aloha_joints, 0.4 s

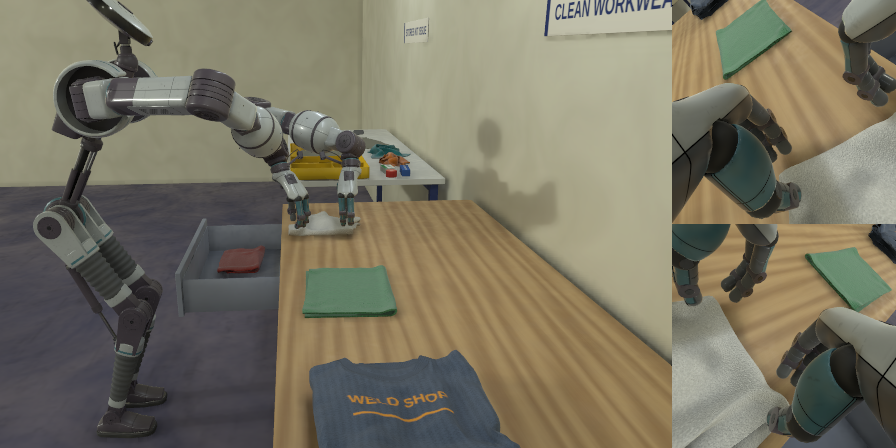R joints 121 39 -122 111 62 -83 144, 682 -184 860, 1 15 -99, 45 -89 -13, 39, tips 21 28 153, 30 87 155, 6 87 155. L joints 104 -1 -94 42 111 -62 -58, 846 -191 866, 1 13 -99, 5 99 13, 38, tips 21 -29 153, 30 -87 155, 6 -87 154. Torso joints 467. Base. Camera 662 -2091 1417, 8 95 -29, 100 -8 0
[1.817, -0.016, -1.641, 0.735, 1.937, -1.080, -1.011, 0.32, 0.021, -0.029, 0.153, 0.030, -0.087, 0.155, 0.006, -0.087, 0.154, 2.118, 0.672, -2.122, 1.941, 1.083, -1.445, 2.520, 0.32, 0.021, 0.028, 0.153, 0.030, 0.087, 0.155, 0.006, 0.087, 0.155, 0.467, 0.000, 0.000, 0.000]

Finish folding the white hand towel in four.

[1.828, 0.168, -1.579, 0.962, 1.945, -1.019, -0.926, 0.32, 0.021, -0.028, 0.154, 0.030, -0.088, 0.154, 0.006, -0.088, 0.154, 2.182, 0.621, -2.144, 1.939, 1.106, -1.530, 2.437, 0.32, 0.021, 0.029, 0.153, 0.030, 0.088, 0.155, 0.006, 0.087, 0.155, 0.467, 0.000, 0.000, 0.000]
